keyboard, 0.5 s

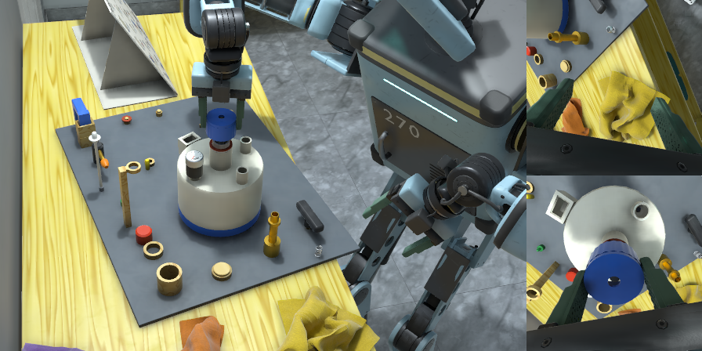R -34 837 1090, 0 100 0, 100 0 -1, 58. L 277 880 849, -46 85 25, 75 53 -40, 90. Base. Camera 1911, 4 67 74, 100 -6 0

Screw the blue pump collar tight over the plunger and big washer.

R> f12 x10
